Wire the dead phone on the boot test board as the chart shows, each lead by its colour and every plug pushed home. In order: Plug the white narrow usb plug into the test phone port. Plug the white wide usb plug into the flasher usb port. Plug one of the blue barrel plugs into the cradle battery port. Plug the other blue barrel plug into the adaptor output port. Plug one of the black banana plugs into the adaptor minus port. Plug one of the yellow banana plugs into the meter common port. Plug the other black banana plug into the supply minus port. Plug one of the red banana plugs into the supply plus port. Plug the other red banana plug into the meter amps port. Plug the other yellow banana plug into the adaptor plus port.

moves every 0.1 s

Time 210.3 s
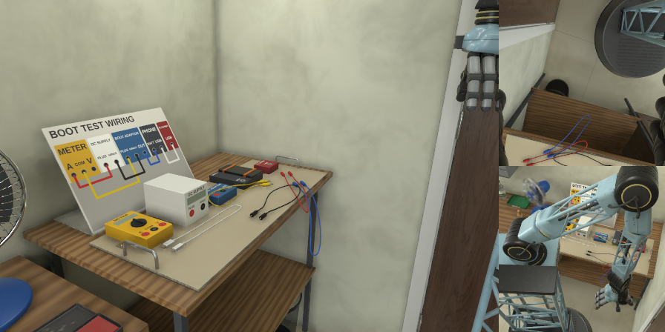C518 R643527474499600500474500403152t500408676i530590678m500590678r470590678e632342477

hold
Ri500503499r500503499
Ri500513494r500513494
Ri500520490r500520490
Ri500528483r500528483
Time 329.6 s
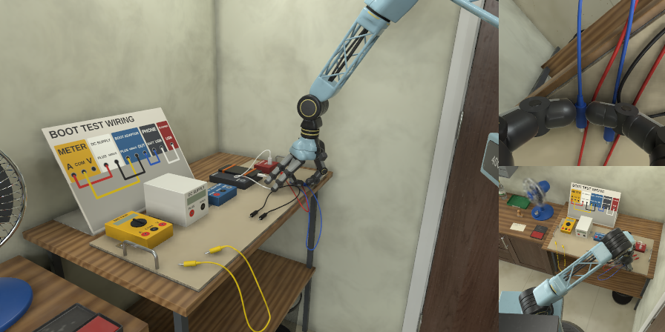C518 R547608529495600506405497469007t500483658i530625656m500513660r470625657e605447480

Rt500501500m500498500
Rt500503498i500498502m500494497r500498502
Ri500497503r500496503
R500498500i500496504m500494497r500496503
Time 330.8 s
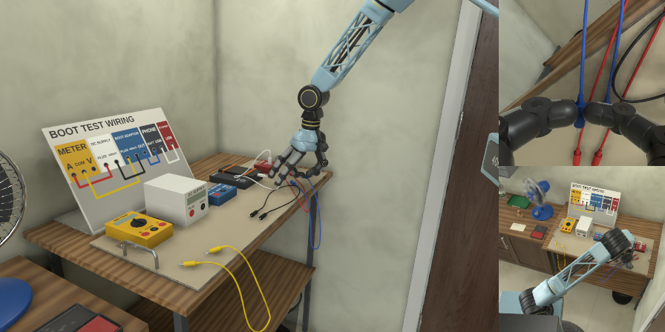C518 R547601529495600507405497468004t500484658i530614666m500511660r470613666e607443477

Ri500496502m500488493r500497502
hold
Rt500508495i500497502m500487492r500497502
hold
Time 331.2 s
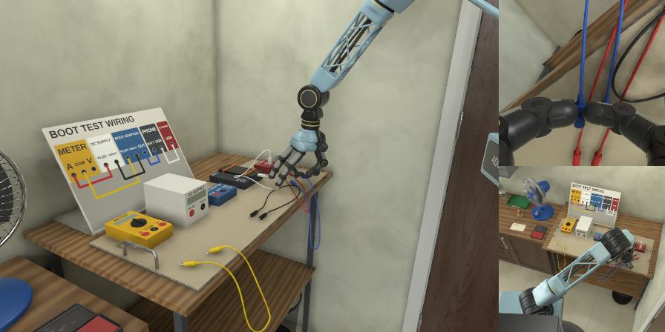C518 R547601530495600506405497468004t500484658i530609668m500511660r470609668e607443477

Rt500509495i500497502m500485491r500497502
hold
R499496499499503500500t500510494i500497502m500484490r500497502
R496485497498509499500t500511494i500497502m500483490r500496502
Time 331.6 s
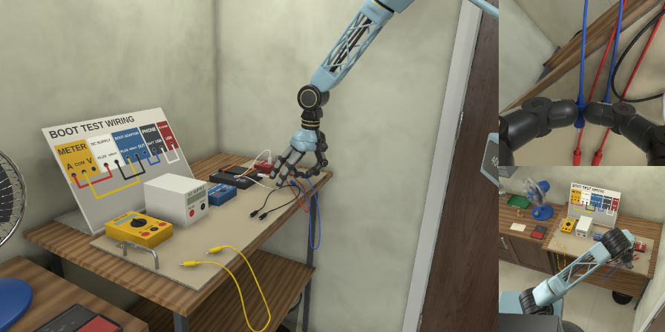C518 R547601529495600506405497470004t500484658i530606670m500511660r470607670e607442477

R493477495497516499500
R490476493496522499500t500512493i500497502m500482488r500497502
R489478492494526499500
R488478493494528500500i500497502m500480487r500497502
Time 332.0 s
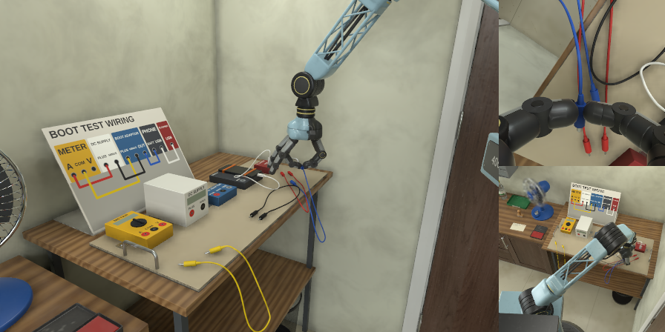C518 R543591527497600501400497501003t500484658i530603672m500511660r470603672e604437473

R488478492494528501500
R487479492494528501500t500513492i500498501m500479486r500496502e499493494
R488483492494528502500e500494496
R488488492494529503500t500514491i500498500m500478485r500497502
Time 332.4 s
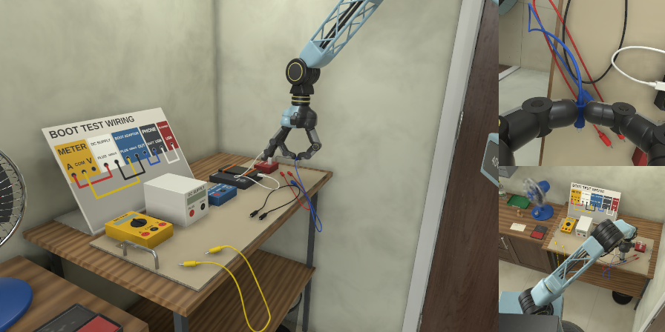C518 R538582523494600493410498543003t500484658i530601674m500511660r470600674e602433469

R488491491494529504500i500498501m500477485r500497501
R488495491495528504500t500515491i500496501m500476484r500497501
R489498492495528504500i500496502r500497501
R488500491496529505500
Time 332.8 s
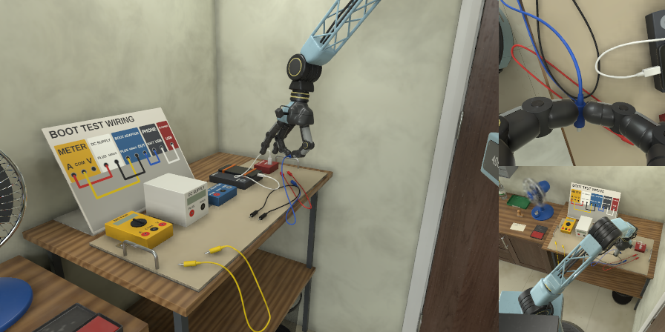C518 R532579519485598490437499578003t500484658i530597675m500511661r470596675e601431467

R489500491497529506500
R489499490497528507500
R489499490498528507500
R488500490499528506500
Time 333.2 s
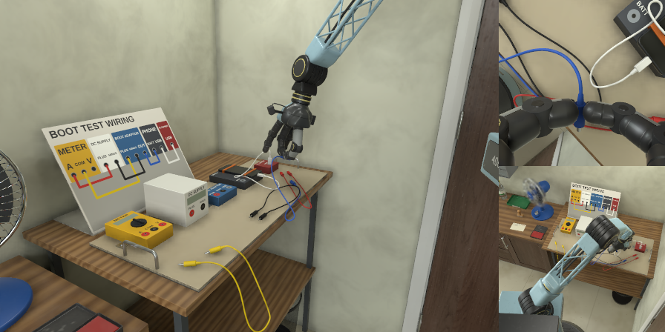C518 R527579516473596495477499597003t500485658i530596676m500511661r470595676e601427464

R487499491499528507500
R488499493500529507500
R489500496501529507500
R486500498502528507500
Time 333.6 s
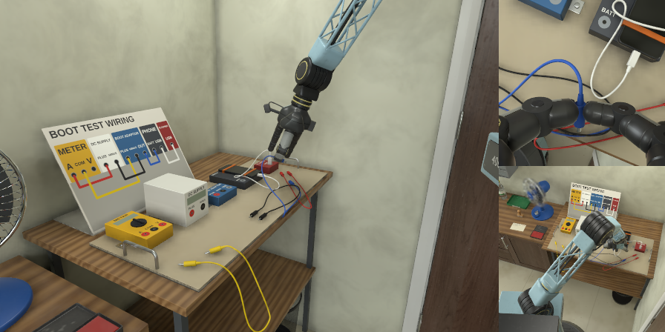C518 R521579513464593508521500598003t500484658i530595676m500511661r470595676e598423459

R486501501502529506500
R485501503503529506500
R484501503505528506500
R484501503507527507500
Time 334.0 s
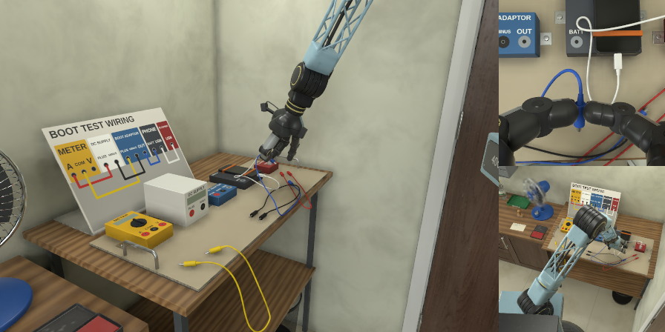C518 R515580515464589527561500579003t500484658i530595676m500511661r470595676e588421452

R484501503510524509500e480504492
R486503502513517511500e492510505
R488504502515511512500e493515511
R488505502517507513500e484520510
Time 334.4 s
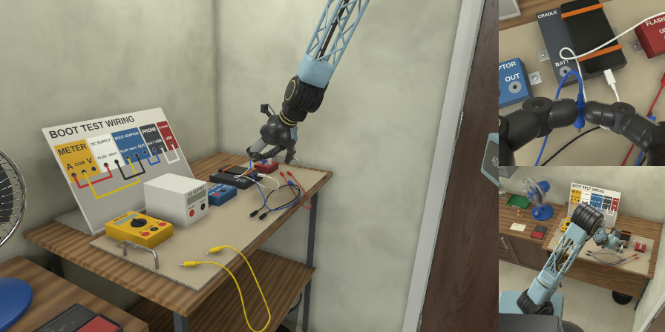C518 R510581517462577552581500559003t500484659i530595676m500511661r470595676e582425452

R486506501519505514500e471525505
R486508500521505514500e458532499
R486509501521505513500e453539498
R486509501521504513500e456546503
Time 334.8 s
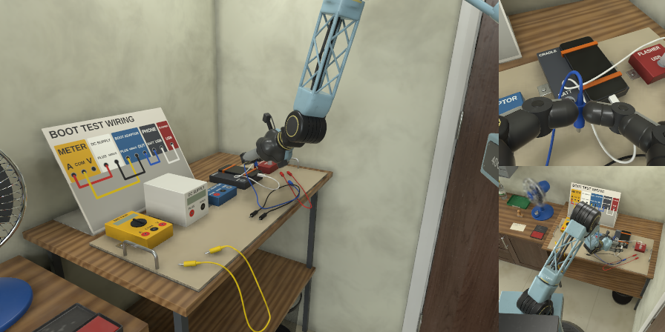C518 R504583518455550574585500552003t500484659i530595676m500511661r470595676e567437453

R487509502521504513500
R487510503521505512500
R486511507520505510500
R485512510518504509500
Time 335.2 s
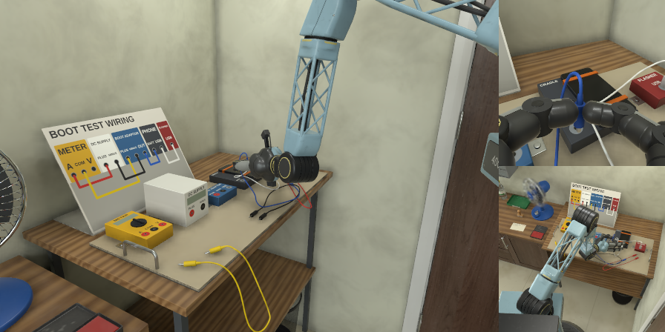C518 R499586520455519587589500546003t500484659i530595676m500511661r470595676e552458455

R487513513513503507500
R488512513509501504500
R493508509505501502500
R497504504
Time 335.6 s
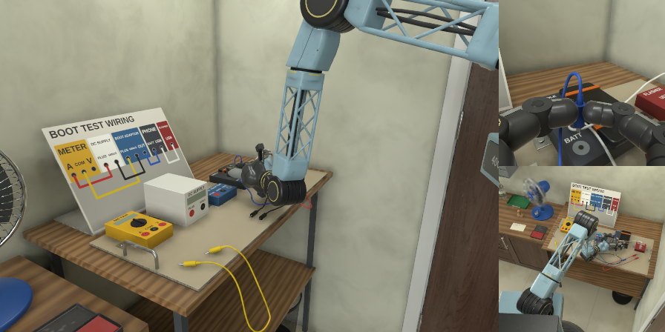C518 R494590526457504590590500543003t500484659i530595676m500511661r470595676e546473457

hold
hold
Rt500515490i500504498r500504498
Ri500514492r500514492
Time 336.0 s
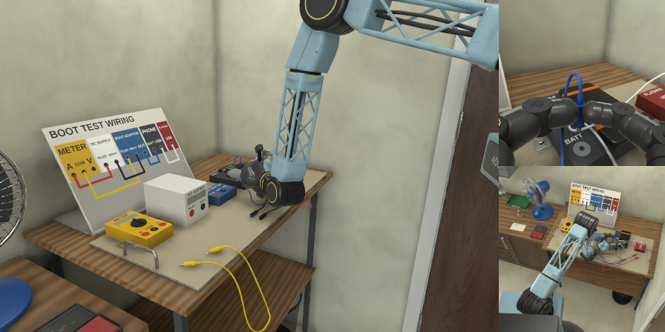C518 R494590526457504590590500543003t500484659i530597675m500511661r470597675e546474457

hold
Ri500514492r500514492
Ri500513491r500513491
Ri500513491r500512491
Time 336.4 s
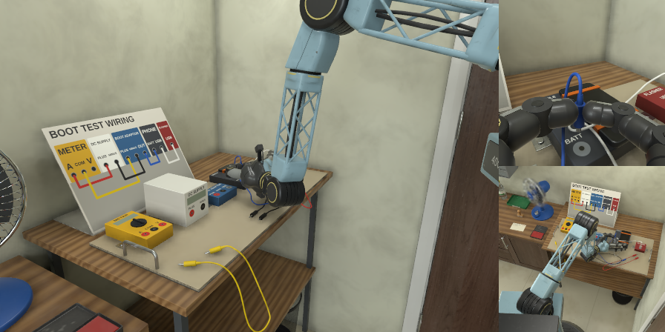C518 R494590526457504590590500543003t500484659i530615665m500511661r470615664e546474457

Ri500512490r500511492
Ri500509492r500506495
Rr500505496
hold
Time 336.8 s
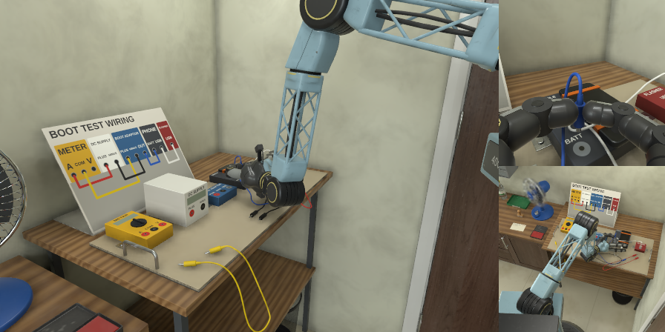C518 R494590526457504590590500543003t500484659i530622660m500511661r470624657e546474457

hold
R501501500
R501502500
R501504500
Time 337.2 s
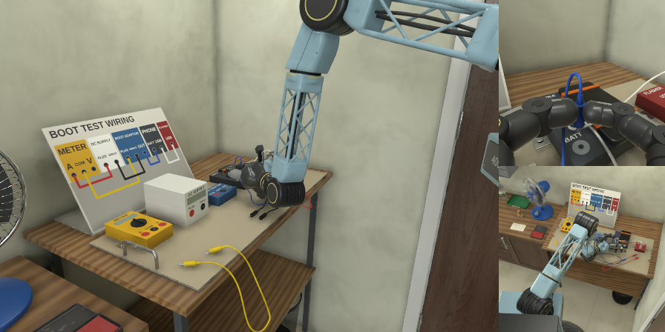C518 R495591526457504590590500543003t500484659i530622660m500511661r470626656e546474457

R502505500
R502505500
R501504500500499501500
R501504500
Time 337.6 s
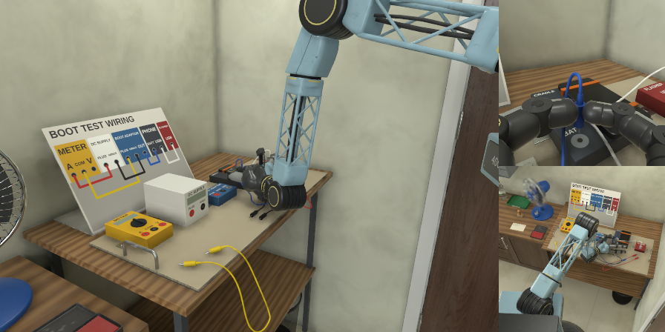C518 R495593526457503590590501543003t500484659i530622660m500511661r470626656e546476458

R502504500
R501505500
R501505500
R500504500
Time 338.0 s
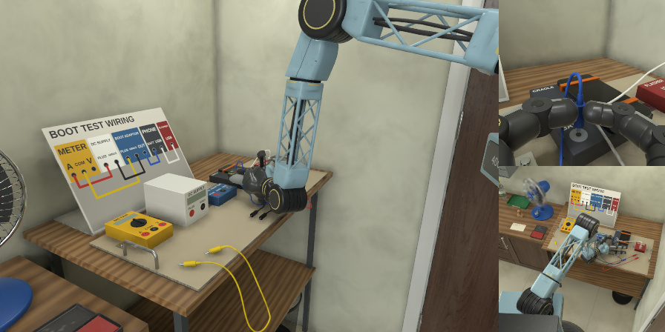C518 R496595526456503590590501544003t500484659i530622660m500511661r470625656e546478458

R500503500
R500503500
R500503500
R500502500
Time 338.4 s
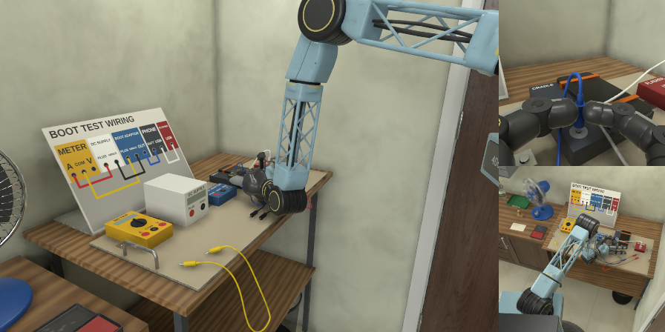C518 R496596526456503590590501544003t500484659i530622660m500511661r470625656e545480459

hold
hold
R500502499
R500504499500501500500
R500506499
